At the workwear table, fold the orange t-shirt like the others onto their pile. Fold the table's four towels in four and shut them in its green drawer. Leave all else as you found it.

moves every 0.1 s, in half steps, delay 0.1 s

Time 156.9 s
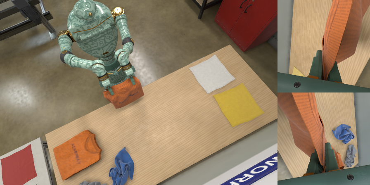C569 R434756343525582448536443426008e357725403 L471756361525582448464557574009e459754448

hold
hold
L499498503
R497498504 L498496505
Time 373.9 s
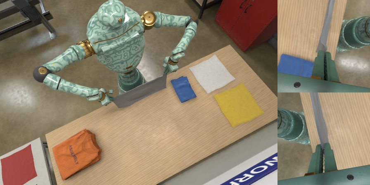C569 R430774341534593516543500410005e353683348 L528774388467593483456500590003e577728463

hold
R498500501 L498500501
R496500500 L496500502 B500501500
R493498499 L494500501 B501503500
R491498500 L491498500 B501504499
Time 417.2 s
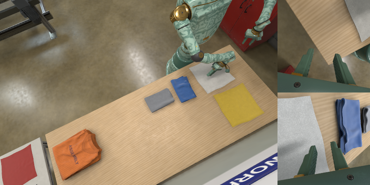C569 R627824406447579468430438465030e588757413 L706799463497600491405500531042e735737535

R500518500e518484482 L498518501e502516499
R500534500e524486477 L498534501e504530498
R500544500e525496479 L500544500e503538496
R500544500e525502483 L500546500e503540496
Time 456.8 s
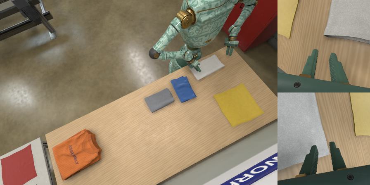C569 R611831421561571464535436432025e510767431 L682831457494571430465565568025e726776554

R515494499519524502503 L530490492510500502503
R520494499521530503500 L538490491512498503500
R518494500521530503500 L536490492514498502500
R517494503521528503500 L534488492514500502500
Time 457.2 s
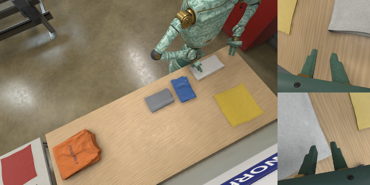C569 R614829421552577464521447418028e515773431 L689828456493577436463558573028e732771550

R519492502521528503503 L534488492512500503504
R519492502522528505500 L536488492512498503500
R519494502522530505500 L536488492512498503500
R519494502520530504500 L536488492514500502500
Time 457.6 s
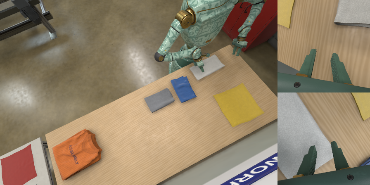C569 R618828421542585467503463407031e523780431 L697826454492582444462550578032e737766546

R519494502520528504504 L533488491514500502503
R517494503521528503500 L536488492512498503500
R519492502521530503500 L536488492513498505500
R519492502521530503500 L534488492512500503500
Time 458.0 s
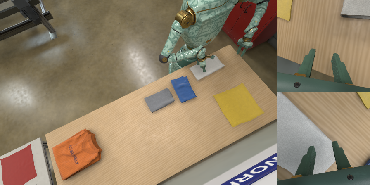C569 R622827422533590473483477404035e532787431 L704823452490587452460540582035e740762543

R520492504521528503503e544516494 L534488492512500503503
R518494505521528503500 L536488492514498502500
R520492504521528503500 L536486492514498502500
R520492504521528503500 L534488492512500503500
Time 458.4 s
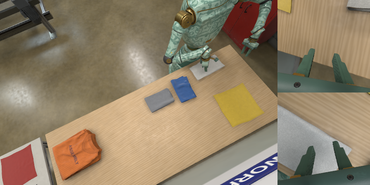C569 R627825423526595482463492408038e542790430 L712821450489591461458531585038e742759539

R521494507520528504500 L536488492512500503500
R535498521512530507500 L536492487512504501500
R550504534506528513500 L534496483513512498503
R558506543504528513500 L534496483513514498500
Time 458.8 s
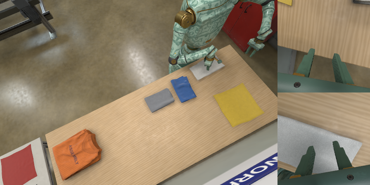C569 R634825427517598487444499417038e556794431 L720819447486595470462523590040e743758534

R558508546503528512500 L534496483513514498500
R555506545503528512500 L532496483513514498500
R558506546503528512500e589496510 L532494483511516499500
R558506546503526512500e588478489 L533494482511516499500
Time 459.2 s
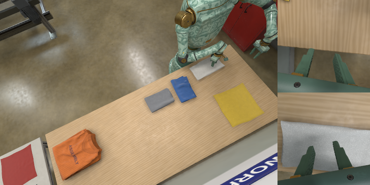C569 R647827437505599487428495431038e576795435 L727818443484597481473514595041e744759526

R557506544503526512500e586464476 L534496483513514498500
R555506545504528513500e587456478 L534496483513514498500
R555506545506528513500e586452485 L534494483513514498500
R558506546505528511500e585454501 L534494483513514498500
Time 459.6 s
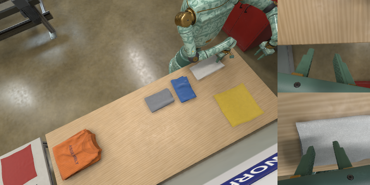C569 R659828446492599490417488446038e595786431 L734817440483598492484505599041e743759517

R553504541504526509500e575460513 L532494484511512499500
R531502527503518505500e545476511 L520496490506508499500
R511500513
hold
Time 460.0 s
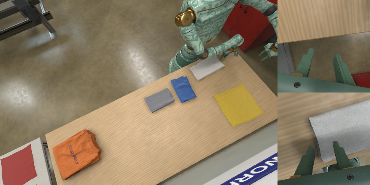C569 R667829452485599492411483458038e606781433 L739817438482598498490500600041e742759511

hold
R498516501502500499503
R499532503
R499538503
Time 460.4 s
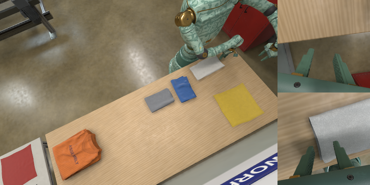C569 R666833452486599493411484458041e605782434 L739817437483598498490500599041e742759511

R499536503
R497536504
R497538504
R499534503
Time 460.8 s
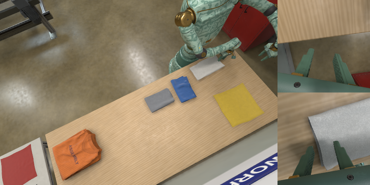C569 R666841453486599493411484458041e604785437 L739817437483598498490500599041e742759511

R501530502
R500528500
R500528500
R500516500
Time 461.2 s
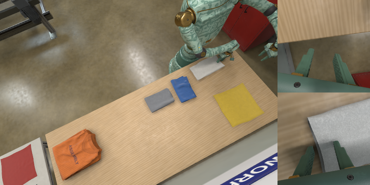C569 R666848453486599493411484458041e604786439 L739817437483598498490500599041e742759511

R498504501
R498502501
hold
R498502501500498500496
R497502499499498503500
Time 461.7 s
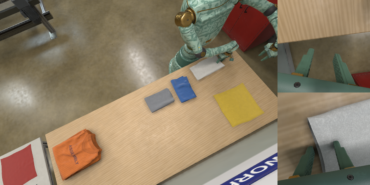C569 R666848453486599493411485457041e604786439 L739817437483598498490500599041e742759511

R495502498498500505495
R493502499
R492500497497500504493
R489502496496500506500
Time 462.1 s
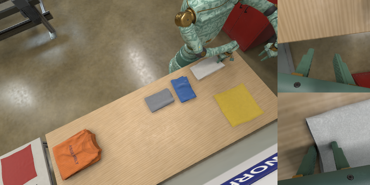C569 R666848453484598493411482457026e605786440 L739817437483598498490500599041e742759511

R492500497496500506496
R495500498497500508500
R495500498496500506493
R492500497496500506500
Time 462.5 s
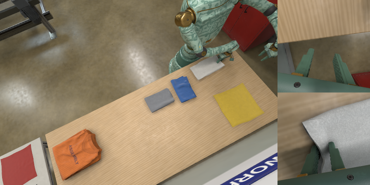C569 R665848452479597490412477458015e606785441 L739817437483598498490500599041e742759511

R492500497496500506495
R494500496496500506500
R495500498498500505500
hold
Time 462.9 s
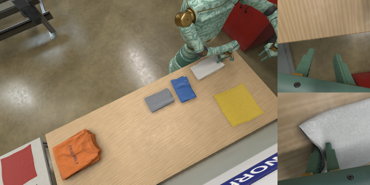C569 R663848452475596488414472458011e607785442 L739817437483598498490500599041e742759511

hold
hold
R500500500500500500497
hold
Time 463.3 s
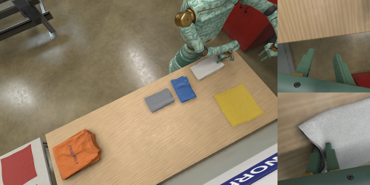C569 R663848451474596488414471458008e608785442 L739817437483598498490500599041e742759511

hold
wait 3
R497500499500500500497
hold
hold
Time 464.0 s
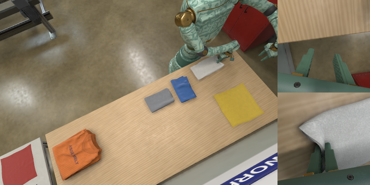C569 R663848451474596488414471458007e607785442 L739817437483598498490500599041e742759511

R500500500
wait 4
R496486500
R492470497
R491464495501500497500
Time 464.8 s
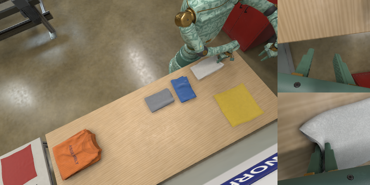C569 R663846451474596488414471458006e607785440 L739817437483598498490500599041e742759511

R488464494
R479458493505500491500
R470452488507500483500
R465450483510500480500
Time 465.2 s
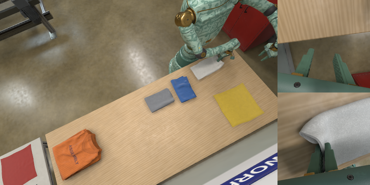C569 R659837450480597490412478457006e599785433 L739817438483598498490500599041e742759511

R468452484511500481500
R480470490
hold
hold
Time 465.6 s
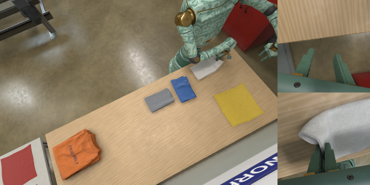C569 R653829447491599495411489457006e591785426 L739817437483598498490500599041e742759511

hold
hold
R484488494505500491500
R472478487509500482500e439516489
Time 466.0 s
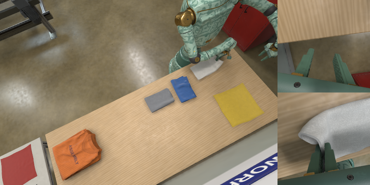C569 R653829447491599495411490456006e589785425 L739817437483598498490500599041e742759511

R464476484510500480500
R464476484510500480500
R465476483508500480500
R465478483508500480500
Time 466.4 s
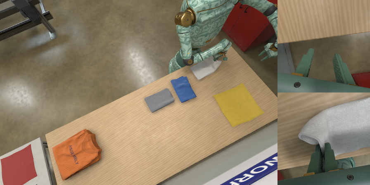C569 R646824443506600503410506456006e573788423 L739817437483598498490500599041e742759511

R463484482510500480500
R460492482512500479500e415516521
R457498481512500479500e413516527
R457498481512500479500e413508527
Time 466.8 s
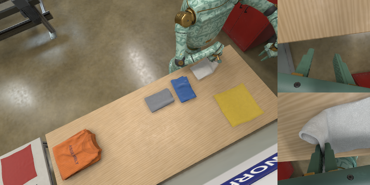C569 R638821439521597511413524458006e555791426 L739817437483598498490500599041e742759511

R459496480511500477500
R459498480509500478500
R463506482510500480500
R465514483509500482500
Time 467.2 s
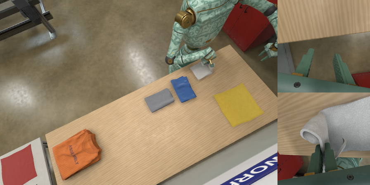C569 R629820435537591518418541460006e537790432 L739817437483598498490500599041e742759511

R465518483509500482500
R465518483508500480500
R465518483508500480500
R465520483509500482500
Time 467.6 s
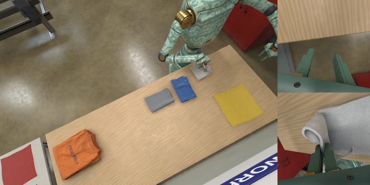C569 R621824431549584524424554464006e524787439 L739817437483598498490500599041e742759511

R468526484507500483500e463490533
R471532485506500484500e473496535
R472534487506500486500
R473534486506500486500
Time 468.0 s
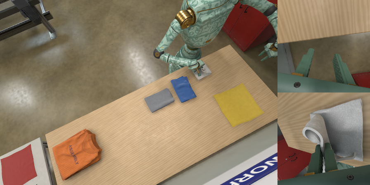C569 R615830427559576528432565467006e518785445 L739817437483598498490500599041e742759511

R480532490504500489500
R486530494504500494500
R489528496502500495500
R491526495502500495500
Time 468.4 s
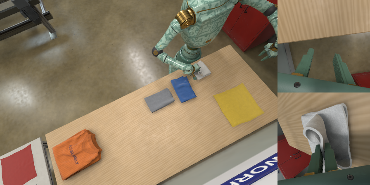C569 R611837425564571531436571469006e517785448 L739817437483598498490500599041e742759511

R494516496
hold
hold
hold
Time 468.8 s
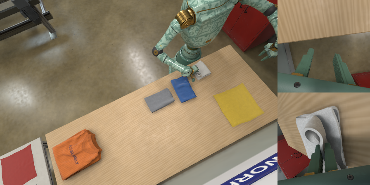C569 R610840424565569531438572470006e517786449 L739817437483598498490500599041e742759511

hold
R498498501500500500505
hold
hold
R500498500
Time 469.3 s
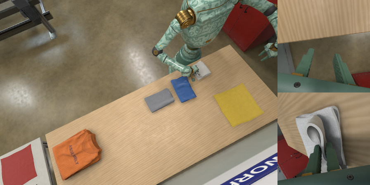C569 R609840425565570531437572470011e517786449 L739817437483598498490500599041e742759511

R500498500500500500509
hold
R496498500
R483492493
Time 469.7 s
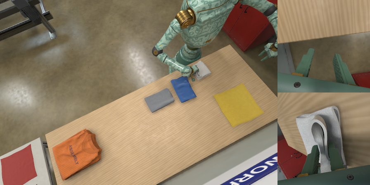C569 R609840424565570531437572470020e516785449 L739817437483598498490500599041e742759511

R472488487
R466488485
R467486483500500500503
R476476487498500505500e483480493
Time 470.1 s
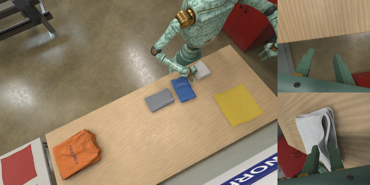C569 R603837422565570531437572470020e512781447 L739817437483598498490500599041e742759511

R487466491495500509504
R494462492494500512500
R496460491494500512503
R494462492496500511500
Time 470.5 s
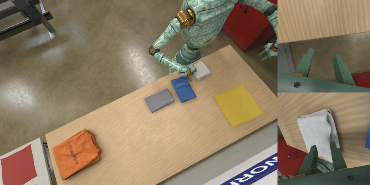C569 R601830419560575529432566468030e509776444 L739817438483598498490500599041e742759511

R493464495495500509500
R496476497
hold
R500500500500500500500
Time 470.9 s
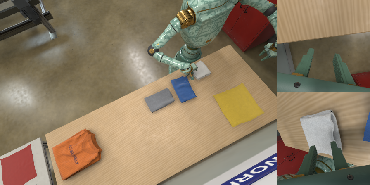C569 R599824418556579527429562466030e507772441 L739817437483598498490500599041e742759511

hold
R501500497498498501500 L499500498
R507498488492488502500 L494502492500502500500
R516496477483476502503 L488504484500506500500
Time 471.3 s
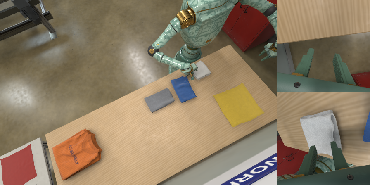C569 R600824417554580526430560462030e509773439 L738817437483598498490500600041e742759510

R519498471479472503500 L485504478500508500500
R518498469478472504500 L485504478500506500500
R518496469477472502500 L485504478500506500500
R519496471477472502500 L483504479500506500500
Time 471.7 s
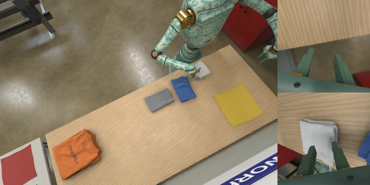C569 R604824410547585524440551438033e516776433 L735818432482598499496500600041e740761505

R518496469478472504500e536516478 L483504479500506500500
R518496469479470503503 L485504478500506500500
R519496471479472503500 L486504480499506498500
R518496469477472502500 L483504479499508498500
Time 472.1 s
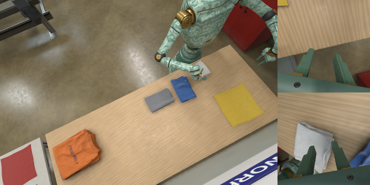C569 R608823404540589519454538419036e523778428 L732819427483598500500500600041e738762500

R518496469477472502500 L486504480500508500500
R518496469477472502500 L485504478500506500500
R519496471478472504500 L485504478500506500500
R519496471479472503503 L486504480500506500500
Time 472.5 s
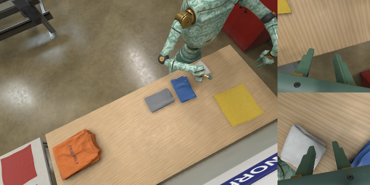C569 R613823397535593512473522406036e530779424 L728820422483598501506500600041e735762494

R518496469479472503500 L484504481500506500500
R520496468477472502500 L483504479500506500500
R520496468477472502500 L485504478499506498500
R519496471479472503500 L485504478497508499500
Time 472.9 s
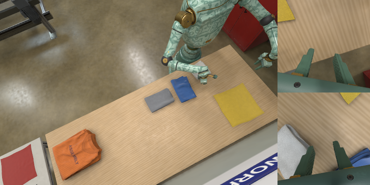C569 R617822390532595504494506400039e536780421 L725821418483598502510500599041e732763489

R519498475484470503500e533506491 L485506478497508499500
R521504479488468503500 L484506477496506497500
R522508481491468504500 L484506477496506495500
R523508482492468506500 L482506477496506495500
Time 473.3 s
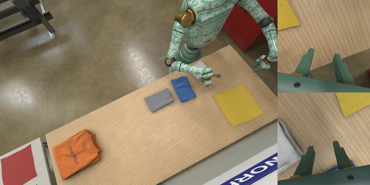C569 R622823385528596502518496402039e543781418 L722823413485599501516502599041e728764485

R521506483492470506500 L483508479496506495500
R521506483492470506500 L483508479496506495500
R521506483492468506500 L482506477496506495500
R520506481494468505500 L484506477496506495500
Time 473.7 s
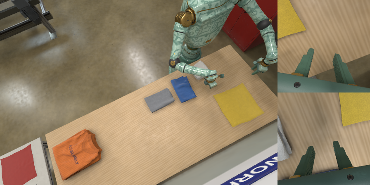C569 R626825381523597503541492409039e551780415 L718825408488599499521504598041e725765481

R520506481493468503500 L484508477496506497500
R522506481491468504500 L485508478496506497500
R522506481492468506500 L482506477496506495500
R522506481492468506500 L482506477496506495500
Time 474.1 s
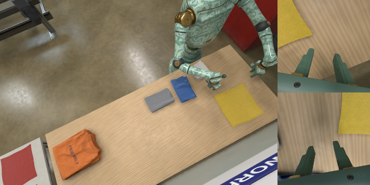C569 R631827376519598503563490423039e559778413 L714827403490599497525506597041e721765477

R522506481491468504500 L482506477496506495500
R520508481491468504500 L482506477496506495500
R520506481491470504500 L484506477496506495500
R523506482492470506500 L482506477494506496500
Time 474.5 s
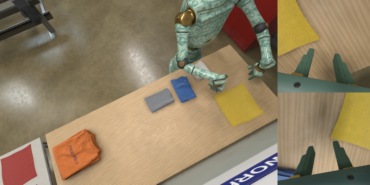C569 R636828372515599501580488441039e567777411 L711828398493600494530508595041e716765473

R522506481492468506500 L483506479496506495500
R522506481491468504500 L482508477496506495500
R522506481491468504500 L484506477496506495500
R520504481491470504500 L485506478496506497500
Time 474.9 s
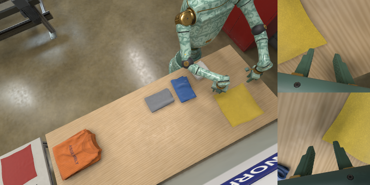C569 R641830368511599498592489462039e575774410 L707830393496600491534510593041e712765469

R513502489495482503500 L489502487
R504500498498494501500
R498498501
hold
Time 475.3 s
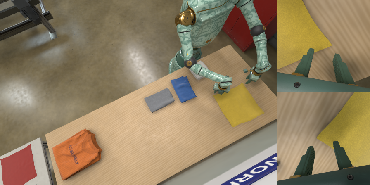C569 R642831366510599497595490471039e578773409 L706830391496599491536510593041e710765468

hold
hold
R500522500501508502500 L501522502501500497500
R499544498502514504500 L499542503504502498500
R499550498502516504500 L498550501504502498500
